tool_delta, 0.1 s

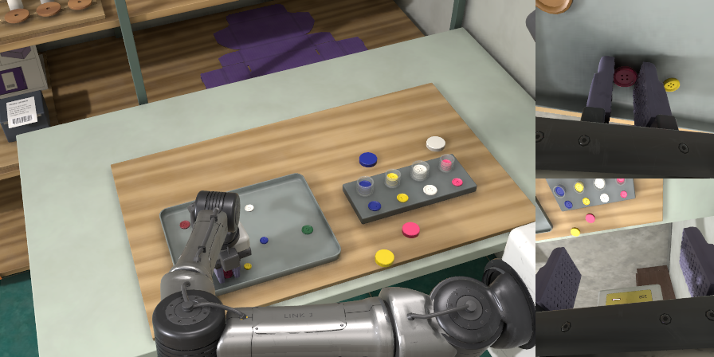R 343 664 1155, 0 100 0, 95 0 32, 94. L -139 1098 838, 0 100 0, 92 0 40, 22. Base. Camera 1949, -4 71 70, 100 5 0

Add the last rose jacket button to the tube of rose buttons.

L500500490500500501479 B500500500
